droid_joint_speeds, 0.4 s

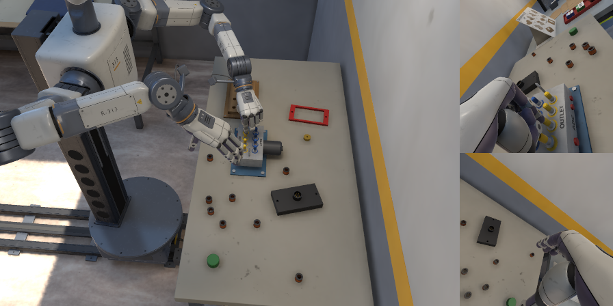R joints -8 122 26 116 102 -60 42, 485 -320 373, 0 0 -100, 100 0 0, 96, tips 15 -12 123, 21 106 124, 4 106 125, -13 107 122, -28 104 102. L joints 66 42 -81 106 73 -35 -3, 525 14 94, 12 -24 -96, -40 87 -27, 0, tips 21 -44 80, 17 -48 124, 6 -44 74, -10 -40 66, -22 -39 59. Torso joints 723. Base. Camera 628 -946 1144, -11 63 -77, 99 17 0

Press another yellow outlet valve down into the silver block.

[0.00, 0.00, 0.00, 0.00, 0.00, 0.00, 0.00, 0.00, 0.000, 0.000, 0.000, 0.000, 0.000, 0.000, 0.000, 0.000, 0.000, 0.000, 0.000, 0.000, 0.000, 0.000, 0.000, 0.03, 0.00, 0.02, 0.03, 0.00, -0.04, 0.04, 1.00, 0.000, 0.000, 0.000, 0.000, 0.000, 0.000, 0.000, 0.000, 0.000, 0.000, 0.000, 0.000, 0.000, 0.000, 0.000, -0.001, 0.000, 0.000, 0.000]
